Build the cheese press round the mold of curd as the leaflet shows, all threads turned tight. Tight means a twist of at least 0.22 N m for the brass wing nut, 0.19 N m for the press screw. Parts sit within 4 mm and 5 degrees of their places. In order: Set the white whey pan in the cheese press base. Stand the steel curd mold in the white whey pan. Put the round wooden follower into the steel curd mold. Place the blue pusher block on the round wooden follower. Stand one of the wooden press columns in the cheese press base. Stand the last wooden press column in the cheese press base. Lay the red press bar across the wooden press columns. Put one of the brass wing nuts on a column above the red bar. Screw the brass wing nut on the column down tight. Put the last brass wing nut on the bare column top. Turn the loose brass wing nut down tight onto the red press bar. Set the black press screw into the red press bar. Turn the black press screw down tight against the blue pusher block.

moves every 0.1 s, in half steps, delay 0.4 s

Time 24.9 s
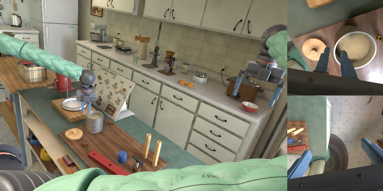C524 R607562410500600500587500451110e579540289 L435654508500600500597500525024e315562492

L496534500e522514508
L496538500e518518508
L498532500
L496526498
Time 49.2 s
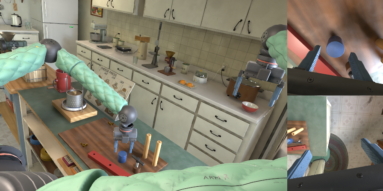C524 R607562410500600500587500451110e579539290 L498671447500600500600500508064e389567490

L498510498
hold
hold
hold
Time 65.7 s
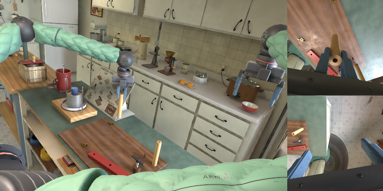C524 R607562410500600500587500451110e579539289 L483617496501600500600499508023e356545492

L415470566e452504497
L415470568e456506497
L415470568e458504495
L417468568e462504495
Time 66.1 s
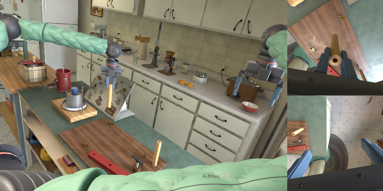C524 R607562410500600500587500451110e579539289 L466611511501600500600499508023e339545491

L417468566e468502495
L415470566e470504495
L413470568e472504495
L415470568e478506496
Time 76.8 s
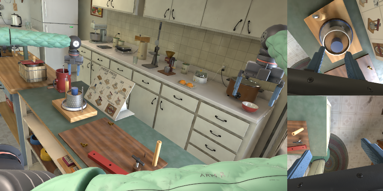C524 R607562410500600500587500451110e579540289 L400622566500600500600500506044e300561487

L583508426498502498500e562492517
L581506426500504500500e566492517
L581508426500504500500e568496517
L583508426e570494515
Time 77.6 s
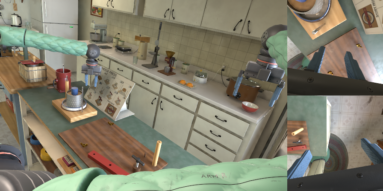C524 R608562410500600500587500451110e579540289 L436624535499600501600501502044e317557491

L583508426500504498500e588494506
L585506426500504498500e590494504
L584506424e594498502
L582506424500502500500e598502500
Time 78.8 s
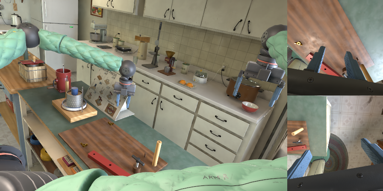C524 R608562410500600500587500451110e579539289 L491629489499600500600501496044e366552493

L583510426e603514468
L583512426500502500500e605516462
L579516430500502500500e601520460
L575522432e595526460
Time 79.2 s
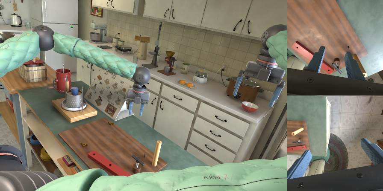C524 R607562410500600500587500451110e579539289 L510630473499600500600501494044e386552488

L567526439500502498500e591528460
L553532451e573530467
L535534467e556530475
L518534480e540530483
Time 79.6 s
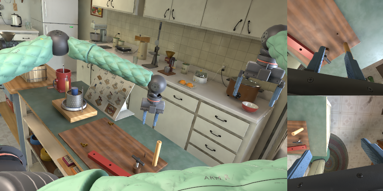C524 R608562410500600500587500451110e579539290 L528633458499600500600501492044e405554481

L506526492e526524489
hold
L498504498500502500500
hold
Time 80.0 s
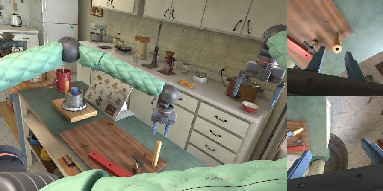C524 R608562410500600500587500451110e579539290 L540639447499600500600501491044e418558475

hold
hold
hold
L494500502
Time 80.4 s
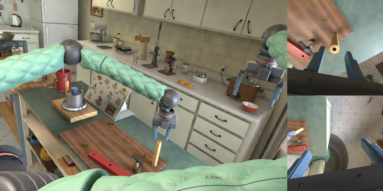C524 R607562410500600500587500451110e579539290 L541643446500600500600500491044e420560474

hold
hold
hold
hold
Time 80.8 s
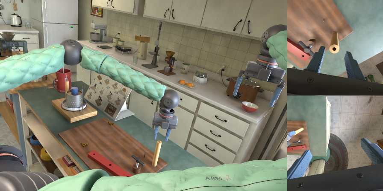C524 R608562410500600500587500451110e579539290 L541643446499600500600501490044e420560474

L496510498
L496520498
L496532496500500498500
L496540496
L496540498
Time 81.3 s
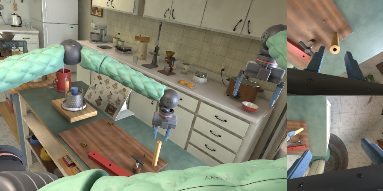C524 R607562410500600500587500451110e579539290 L541643446499600500600501490044e420560474

L498534498e520522492
L498524498
L498516498
L496510500
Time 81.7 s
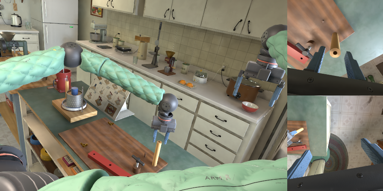C524 R607562410500600500587500451110e579539290 L541649446500600500600500490044e420564475

hold
hold
hold
L496500498500500500460
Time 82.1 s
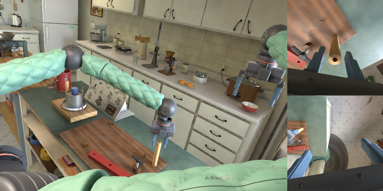C524 R608562410500600500587500451110e579539290 L541654446500600500600500490044e421566475

L498500498500500500460
L498500498502500500462
hold
L496496500
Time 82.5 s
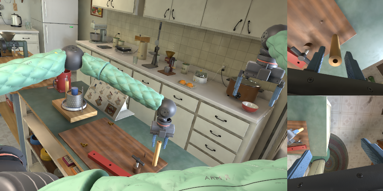C524 R607562410500600500587500451110e579539290 L541655446500600500600500490044e421566475

L496484500
L496468500
L496450500
L494438500e500476494
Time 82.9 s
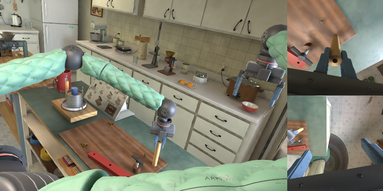C524 R607562410500600500587500451110e579539290 L541655445500600501600500490023e421566475

L484436508e494470496
L470438521e480470504
L451446537e460478517
L435446551e442478525
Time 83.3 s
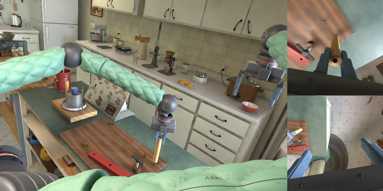C524 R607562410500600500587500451110e579539290 L540647446500600500600500490023e420563475

L423452558e435484529
L417452562e427482529
L415462564e427482525
L415466564e426488523
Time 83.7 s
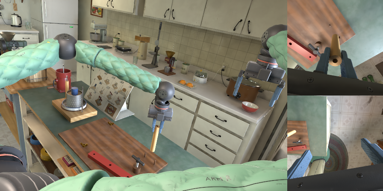C524 R607562410500600500587500451110e579539290 L533634451500600501600500490023e413555478

L413464566e422492524
L413466564e424494520
L415468564e426494515
L413468566e426494513
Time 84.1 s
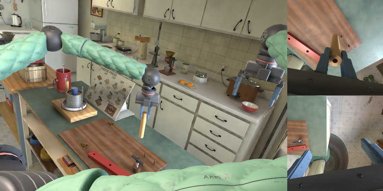C524 R607562410500600500587500451110e579539289 L516625465501600501600500490023e395550485

L411466568e426496512
L411466566e428498509
L413466566e430498505
L413466566e432498503
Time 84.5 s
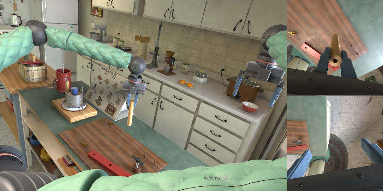C524 R607562410500600500587500451110e579539289 L499618479500600501600500490023e375547489

L415468564e436500501
L413466566e436500499
L413466566e438500497
L413468564e442504497
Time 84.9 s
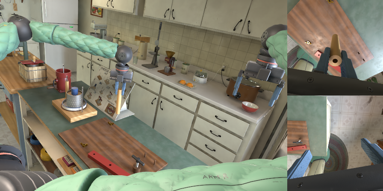C524 R607562410500600500587500451110e579539289 L481610494500600501600500490023e355545491

L411468566e444504495
L413468566e450502493
L413466566e454502493
L415466564e458502493
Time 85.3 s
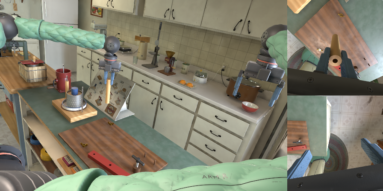C524 R607562410500600500587500451110e579539289 L463603508500600501600500490023e338545491

L413470566e458506493
L413476566e466508495
L415484562e468508495
L423492556500500500500e476510496
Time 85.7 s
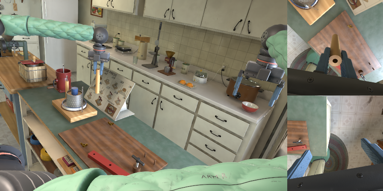C524 R607562410500600500587500451110e579540289 L445596522500600501600500490023e323545489

L439504545e486514500
L455516535e494514502
L472524521e502510504
L486524506
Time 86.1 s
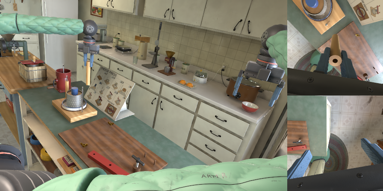C524 R607562410500600500587500451110e579539289 L428592536500600500600500490023e311547487

L494516500
hold
hold
hold
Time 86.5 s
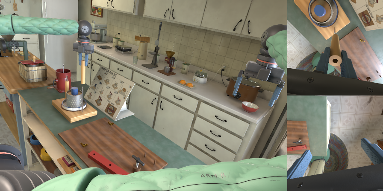C524 R607562410500600500587500451110e579540289 L420595543500600500600500490023e306549486

L494504500
L494510500
L496512500
L498512500
L496512502
L496512502
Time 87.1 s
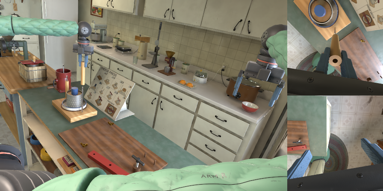C524 R607562410500600500587500451110e579540289 L420596543500600500600500490023e305550486

L496510500
L496510498
L496510498
L496512500
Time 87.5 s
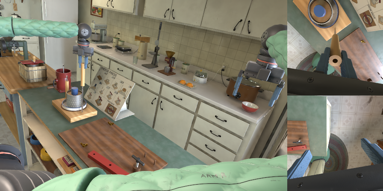C524 R607562410500600500587500451110e579540289 L420599543500600500600500490023e305551486

L498512500
L498512498
L496512498
L496512498
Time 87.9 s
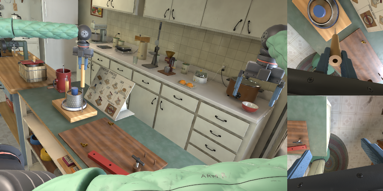C524 R607562410500600500587500451110e579540289 L419601543500600500600500490023e305552487

L496512498
L496512498
L496512500
L498510500
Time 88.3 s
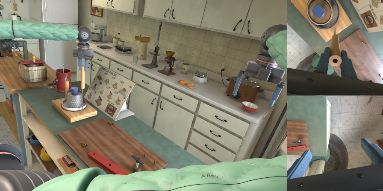C524 R607562410500600500587500451110e579540289 L419603543500600500600500490023e305553487

L498510498
L498512498
L496512498e520494506
L496510498e520494506
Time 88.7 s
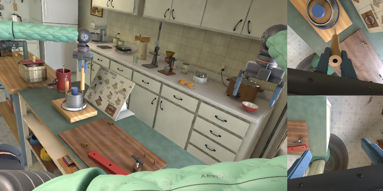C524 R607562410500600500587500451110e579540289 L419605543500600500600500490023e304555487

L496504498500500500500e520500508
hold
L496502500
hold
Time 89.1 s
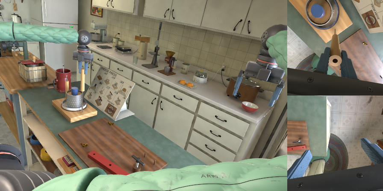C524 R607562410500600500587500451110e579540289 L419608543500600500600500490023e304555487

hold
L496510498
L496522498
L498534500
L498544500
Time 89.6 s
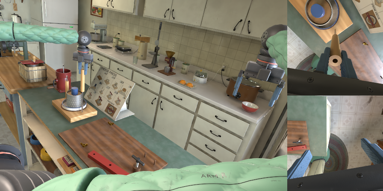C524 R607562410500600500587500451110e579540289 L419608543500600500600500490023e304555487

L498556500
L496566500e516518510
L496570498
L498570498
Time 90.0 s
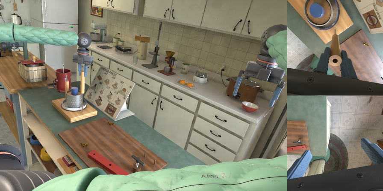C524 R607562410500600500587500451110e579540289 L419612543500600500600500490023e304557488

L498572500
L496568500
L496564500e518520510
L496554500
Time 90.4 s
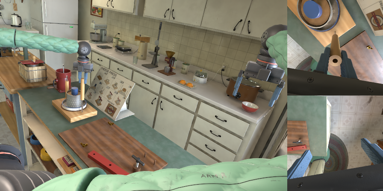C524 R607562410500600500587500451110e579540289 L420625543500600500600500490023e304561489

L498546500
L496536500
L496528500
L496518500
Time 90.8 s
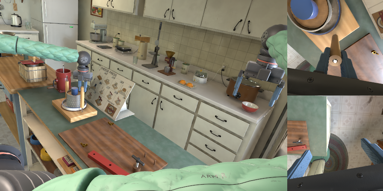C524 R607562410500600500587500451110e579540289 L420640543500600500600500490023e305567490

L496508500
hold
hold
hold
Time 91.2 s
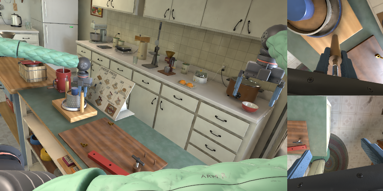C524 R607562410500600500587500451110e579540289 L420648543500600500600500490023e306570491

L498502500
hold
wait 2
L496502500500500500537
hold
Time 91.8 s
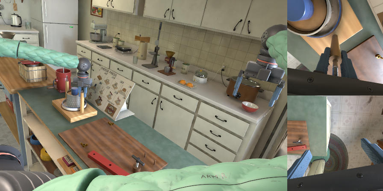C524 R607562410500600500587500451110e579540290 L420648543500600500600500490023e306570491

hold
hold
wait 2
L498494498
L498482498
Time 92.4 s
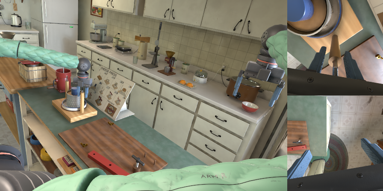C524 R607562410500600500587500451110e579540289 L420648544500600500600500490051e306570491

L498466498
L496442498
L496428498e514470500
L498426498500502500500e516468500
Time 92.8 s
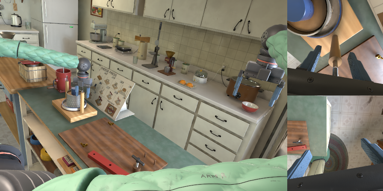C524 R607562410500600500587500451110e579540289 L420648543500600500600500490060e306570491

L502440490500504500500e518476502
L511458474500510500500e518486504
L523474456500518500500e522490506
L537494435500526500500e528492507
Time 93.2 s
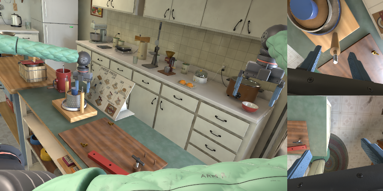C524 R607562410500600500587500451110e579540289 L420637543500600500600500490060e305566490

L546512417498534500500e532496509
L554524401498542500500e540502513
L556532397500548500500e544506515
L558540397500552500500e552508517
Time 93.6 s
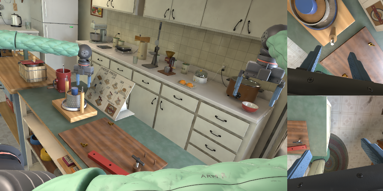C524 R607562410500600500587500451110e579540289 L422626538500600500598500483060e305562489

L560542395500556500500e558512519
L556540399498556498500e564516519
L554540401498558498500e564514517
L554542401500558498500e570514517
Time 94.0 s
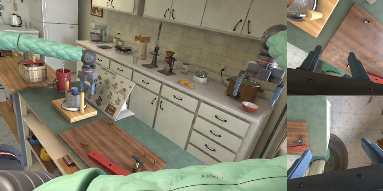C524 R608562410500600500587500451110e579540289 L434630519500600500589501455060e310562491

L552538403500556500500e574512514
L554538403498558500500e580514514
L554540403498558500500e586516512
L554538405500558498500
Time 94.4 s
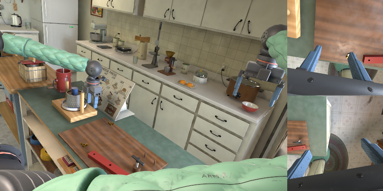C524 R607562410500600500587500451110e579539289 L446639497500600500563500422060e321564494

L554542401500558498500
L556540399500556500500e602518504
L556542399500554500500e608522500
L558546397498554500500e606526498
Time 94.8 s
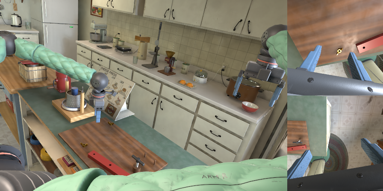C524 R608562410500600500587500451110e579539289 L458647477500600500526500403060e336566497

L554552401498550500500e604528494
L546554415500542498500
L539552429500534498500
L529552443500526498500
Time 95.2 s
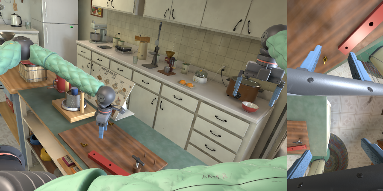C524 R607562410500600500587500451110e579539290 L471656456499600500484500401060e356571497

L517546464500518500500
L508536482500512500500
L502526492
L498512498500502498500
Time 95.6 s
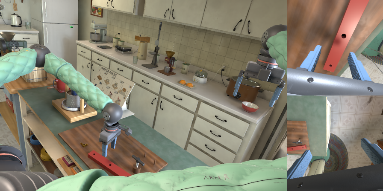C524 R608562410500600500587500451110e579539290 L482667437499600500453500412060e375577496

hold
hold
hold
L498512498
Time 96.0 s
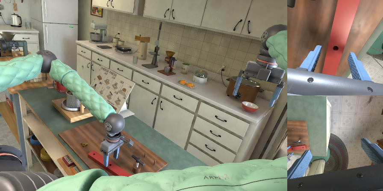C524 R607562410500600500587500451110e579539290 L484675432499600500445500417060e382582494

L498524498e510512498
L498534498e516514496
L498538498
L498530498
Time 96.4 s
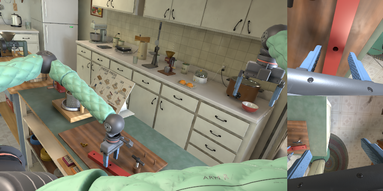C524 R607562410500600500587500451110e579539290 L484675432500600500444500417060e382583495

L496524498
hold
hold
L498500500
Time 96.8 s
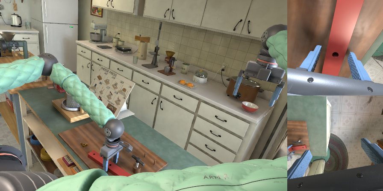C524 R607562410500600500587500451110e579539290 L485682432500600500444500417060e383586494

hold
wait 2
L498500500500500500460
L498500500500500500460
L498502498500500500460
